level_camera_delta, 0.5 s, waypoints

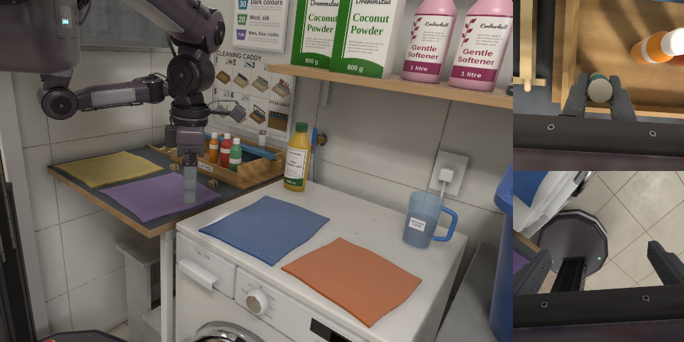R -109 277 647, 0 100 0, 19 0 -98, 110. L -210 373 1301, 24 93 29, 77 0 -63, 23. Base. Camera 1321, 3 35 94, 100 -8 0

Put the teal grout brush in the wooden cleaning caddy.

R500500500500500500500 L506424505500500499497 B500500500
